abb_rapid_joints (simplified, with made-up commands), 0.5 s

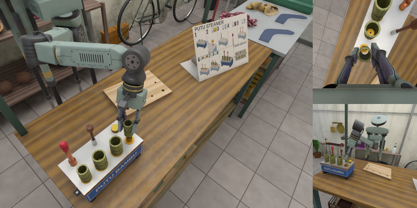R joints 52 112 -86 76 -88 100 92, 818 -180 203, 11 -29 -95, -93 -37 1, 33. Torso joints 619. Base. Camera 1125 -448 781, -39 54 -75, 76 65 7
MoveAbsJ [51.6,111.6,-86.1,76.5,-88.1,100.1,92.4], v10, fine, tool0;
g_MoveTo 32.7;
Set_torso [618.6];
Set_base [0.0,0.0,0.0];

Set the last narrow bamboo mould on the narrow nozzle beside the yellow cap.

MoveAbsJ [51.2,111.1,-86.9,76.1,-89.0,99.2,92.3], v20, fine, tool0;
g_MoveTo 27.2;
Set_base [-0.1,0.1,0.0];
